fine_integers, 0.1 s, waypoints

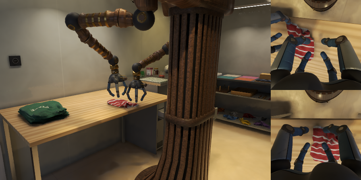R 469 -92 861, 1 1 -100, 70 72 1, 75, tips 0 -47 179, 47 0 179, 0 48 180, -47 0 179. L 502 90 935, 0 -15 -99, -77 63 -9, 59, tips 0 40 179, 39 0 179, 0 -39 179, -39 0 179. Base. Camera -684 1085 1319, 69 -69 -22, -71 -70 0
46934,-9169,86062,11772,29092,109,7459,0,-4662,17887,4685,11,17909,2,4757,17951,-4728,27,17924,50228,9030,93468,13157,-27757,2063,5930,0,3951,17888,3947,15,17863,-7,-3939,17899,-3943,-5,17869,0,0,0

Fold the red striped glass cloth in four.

47701,-9537,87014,11856,29070,53,7435,0,-4692,17887,4761,32,17917,2,4668,17906,-4638,2,17928,50110,8824,93645,13712,-27582,1926,5903,0,3961,17887,3813,15,17851,-7,-3928,17892,-3930,-5,17863,17,35,4
